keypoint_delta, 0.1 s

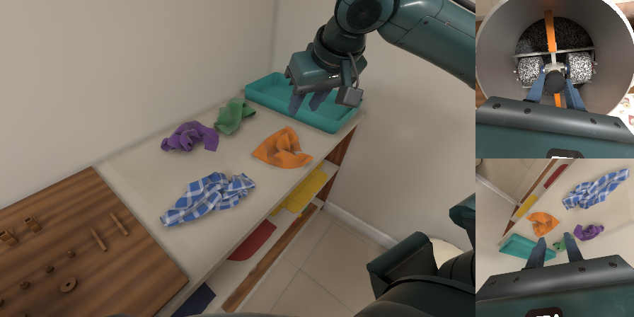R 132 219 408, -7 90 43, -96 5 -28, 36. L -567 362 -49, 0 100 0, -88 0 -48, 38. Base. Camera 1431, 0 66 75, 100 0 0

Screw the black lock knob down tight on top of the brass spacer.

R500500500 L501500500531500528469500472 B500500500
